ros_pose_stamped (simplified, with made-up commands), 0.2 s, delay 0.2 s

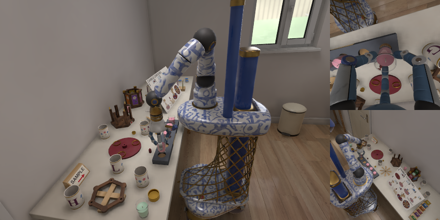R 283 335 920, -2 -1 -100, 71 70 -2, 41, tips 0 -30 146, 27 16 146, -21 13 146. Base. Camera 81 1051 1491, 20 -87 -46, -98 -18 -8
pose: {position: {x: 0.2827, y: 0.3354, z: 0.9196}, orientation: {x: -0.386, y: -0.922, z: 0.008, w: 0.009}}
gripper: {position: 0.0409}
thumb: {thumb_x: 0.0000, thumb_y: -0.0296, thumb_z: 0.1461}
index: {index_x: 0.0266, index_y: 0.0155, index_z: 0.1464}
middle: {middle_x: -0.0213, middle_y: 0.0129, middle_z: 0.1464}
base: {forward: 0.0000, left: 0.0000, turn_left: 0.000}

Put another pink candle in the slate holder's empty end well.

pose: {position: {x: 0.2886, y: 0.3367, z: 0.8940}, orientation: {x: -0.386, y: -0.922, z: 0.007, w: 0.009}}
gripper: {position: 0.0256}
thumb: {thumb_x: 0.0000, thumb_y: -0.0225, thumb_z: 0.1440}
index: {index_x: 0.0164, index_y: 0.0097, index_z: 0.1430}
middle: {middle_x: -0.0114, middle_y: 0.0088, middle_z: 0.1429}
base: {forward: 0.0000, left: 0.0003, turn_left: 0.000}
